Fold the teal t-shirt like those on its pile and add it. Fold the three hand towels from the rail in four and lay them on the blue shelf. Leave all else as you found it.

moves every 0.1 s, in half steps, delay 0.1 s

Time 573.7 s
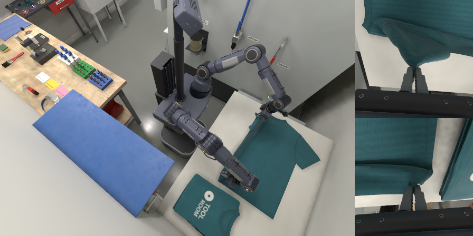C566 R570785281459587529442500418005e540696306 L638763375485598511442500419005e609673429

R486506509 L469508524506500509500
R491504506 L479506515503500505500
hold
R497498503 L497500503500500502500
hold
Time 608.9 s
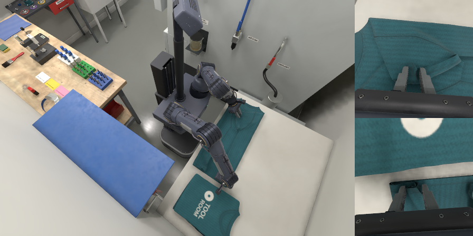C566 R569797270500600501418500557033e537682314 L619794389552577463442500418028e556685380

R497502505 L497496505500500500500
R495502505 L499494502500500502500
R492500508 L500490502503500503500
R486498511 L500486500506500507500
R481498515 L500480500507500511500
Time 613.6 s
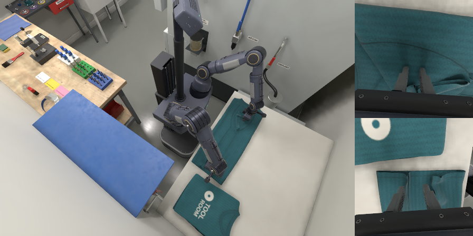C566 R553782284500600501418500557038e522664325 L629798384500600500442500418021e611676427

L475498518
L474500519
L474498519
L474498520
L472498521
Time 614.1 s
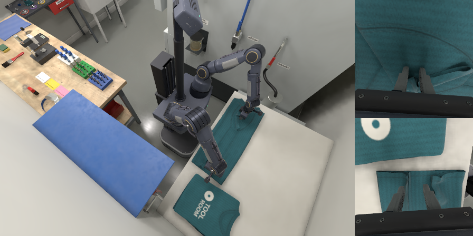C566 R552782284500600501418500557038e522664325 L623798388500600500442500418021e608673428

L472500521
L474500520
L474500520
L474498520
L472498521
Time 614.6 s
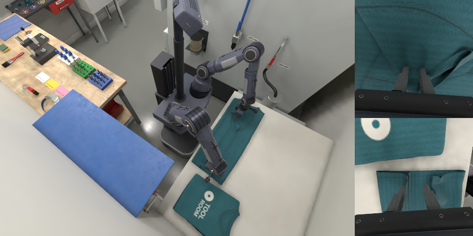C566 R552782284500600501418500557038e522664325 L616798393500600500442500418021e605670428

L472498521
L472500521
L472500521
L474500520
L474498520
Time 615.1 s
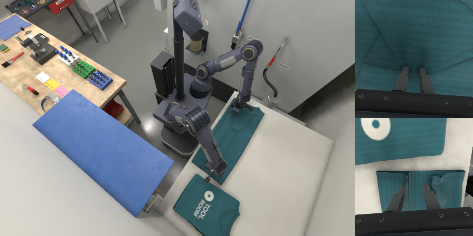C566 R552782284500600501418500557038e522664325 L609798398500600500442500418021e602668428

L474498520
L474498519
L475500518
L482500512
L488498509500500500503
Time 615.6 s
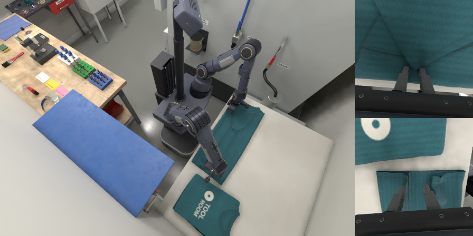C566 R552782284500600501418500557038e522664325 L603798402500600500442500418021e599665428

L489486507
L491472504500500500506
L491460498
L490454494500500500509
L493452487
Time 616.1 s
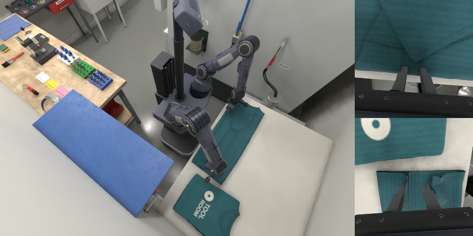C566 R552782284500600501418500557038e522664325 L601793403500600500442500418027e596662432

L497452480500500500504
L501452471
L505456468e494492520
L505466470e499498513
L505478476e501500504
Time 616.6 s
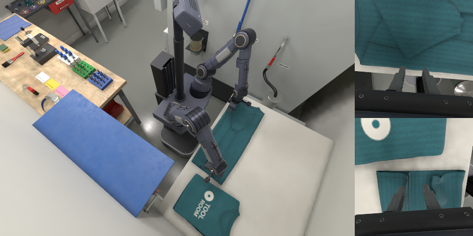C566 R552782284500600501418500557038e522664325 L600781397500600500442500419034e591657440

L503488487
L501494496
hold
hold
B502496500
B506487499
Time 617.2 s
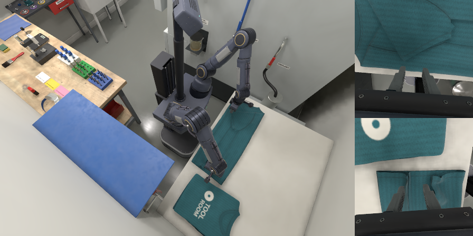C566 R552782284500600501418500557038e522664325 L601778394500600500442500418034e591657440

B511476498
B512473497
B509481498
hold
hold
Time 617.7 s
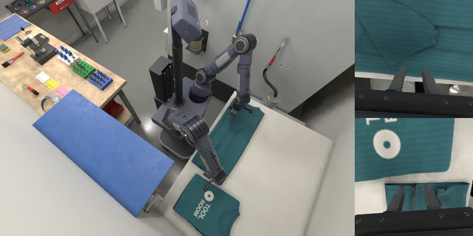C566 R550783273500600501418499558038e520664315 L599778382500600501442501419034e590657429

hold
hold
hold
hold
hold
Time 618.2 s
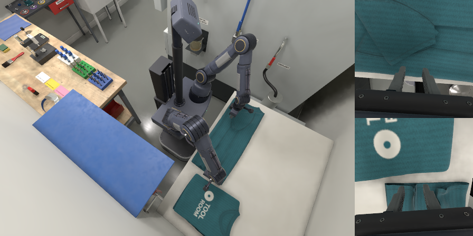C566 R550782274500600501418500558038e520664315 L600778383500600500442500419034e590657429

hold
R497498503500498500500 L501498494
R495498503500494500500 L502496483
R493498506498488500500 L506494466500500498500
R490500509498482499500 L509494453498500499503
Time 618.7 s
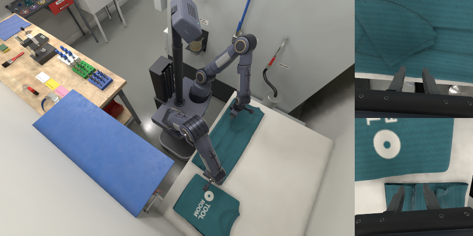C566 R549782274500600501417500556038e519663315 L600778381500600500442500419034e590658428

R487500513498478499500 L514492437497500497500
R483498516496474501500 L515490425497500497500
R484498518496470501500 L514490412497500495500
R484498518496466499500 L511492407497500495500
R482498519496466499500 L508492404495500495500
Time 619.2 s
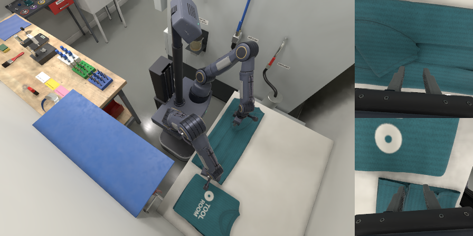C566 R546782277500600498408501538038e516661316 L604776364503600499442500419037e591661418

R482498521496466501500 L505492408495500495500
R485498522496466501500 L504494411
R485500522496466499500 L498496412497500495500
R487498522496468499500 L492498414495500495500
R485498524496468501500 L485496419495500495503
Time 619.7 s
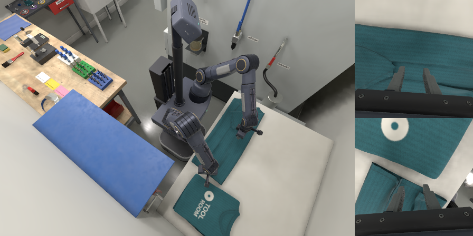C566 R542782282502600494400502508038e510659317 L605775340507600496442501419037e591667403

R487498526496466501500 L479498421495500495500
R487500524496464499500 L474498424495500495500
R487498524496464499500 L467498428
R487498524496466501500 L462498433497500497500
R488498527496468501500 L456502434497500497500
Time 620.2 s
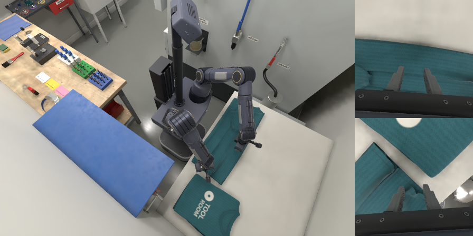C566 R539782287505600492403503477038e505657319 L600775319510599493442500418040e586674389

R487498526496468499500 L456506434497500497500
R487498526496466499500 L454510435495500497500
R487498526494466501500 L452514433495500497500
R490498527494466501500 L452518433497500497500
R490500529496466499500 L449522432497500497500e465558449
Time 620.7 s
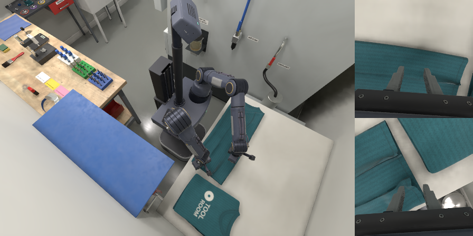C566 R536782293507599489414501450038e501655321 L588777301513599491442500418040e577682376

R492504527495468497500 L450524434497500497500
R492508527495470495500 L452524435497500497500
R494512528495472495500 L455522441
R496516526497474497500 L459522448498500499500
R497516523497478497500 L465520457496500499500
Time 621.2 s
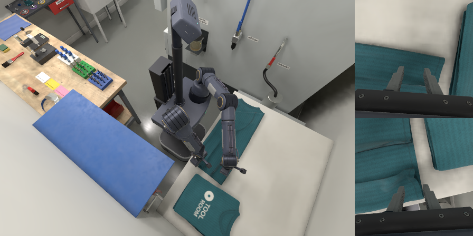C566 R534784299513598488431500428038e499654322 L576783284516598490442501418040e567698364

R498514519497484497500 L471516464
R497508515498488499500 L480510476498500499500
R498504511498492499500 L489504486
L495500495
hold
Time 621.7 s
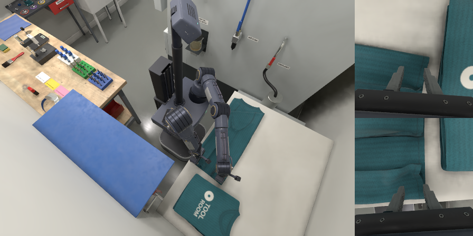C566 R533787303517598488442500419038e503655322 L570787275517598488442500418040e560711359

R500498502
hold
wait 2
R500504502500500500504 L499504502
R501510504 L498512500
R503520503 L498520500
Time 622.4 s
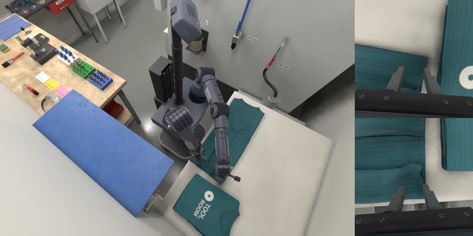C566 R533787303517598488442500418038e504655322 L569787275517598488442500418040e560711358

R503524503 L500524500
R503528503 L500526500
R501528504 L500528500
R500526502 L499526502
R499524502 L499524502
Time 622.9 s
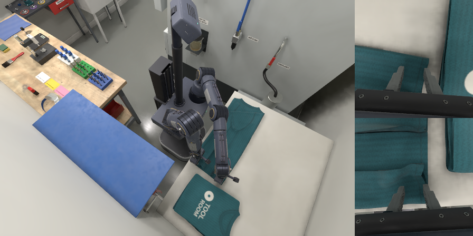C566 R534794303517598488442500418042e515659320 L569794274517598488442500418040e559717357

R499520502 L499520502
R499518504 L499518502
R500512502 L501512504
R500506502 L501506504
hold
